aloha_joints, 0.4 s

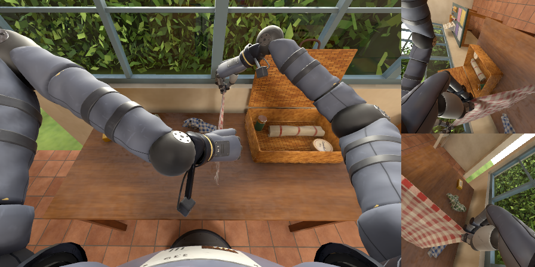R joints 76 28 -61 73 91 -73 -50, 644 -94 424, 20 -1 -98, 10 99 1, 0, tips 16 44 124, 23 53 126, 5 48 126, -12 47 121, -27 49 109. L joints 105 19 -104 140 38 -64 37, 364 -58 422, 63 1 -78, -1 100 0, 0, tips 13 -41 124, 21 -49 125, 4 -48 126, -12 -47 122, -27 -49 109. Torso joints 894. Base. Head 0 52. Camera 126 0 798, 62 0 -79, 0 -100 0
[1.826, 0.336, -1.813, 2.446, 0.655, -1.114, 0.646, 0.00, 0.013, -0.041, 0.124, 0.021, -0.049, 0.125, 0.004, -0.048, 0.126, -0.012, -0.047, 0.122, -0.027, -0.049, 0.109, 1.328, 0.497, -1.061, 1.268, 1.589, -1.278, -0.868, 0.00, 0.016, 0.044, 0.124, 0.023, 0.053, 0.126, 0.005, 0.048, 0.126, -0.012, 0.047, 0.121, -0.027, 0.049, 0.109, 0.894, 0.000, 0.000, 0.000, 0.001, 0.907]

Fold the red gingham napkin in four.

[1.810, 0.270, -1.799, 2.431, 0.633, -1.153, 0.671, 0.00, 0.017, -0.061, 0.117, 0.020, -0.039, 0.121, 0.005, -0.042, 0.123, -0.012, -0.047, 0.122, -0.027, -0.049, 0.109, 1.339, 0.455, -1.063, 1.230, 1.606, -1.309, -0.956, 0.00, 0.017, 0.060, 0.117, 0.020, 0.039, 0.121, 0.005, 0.042, 0.123, -0.012, 0.047, 0.121, -0.028, 0.050, 0.109, 0.894, 0.000, 0.000, 0.000, 0.001, 0.907]
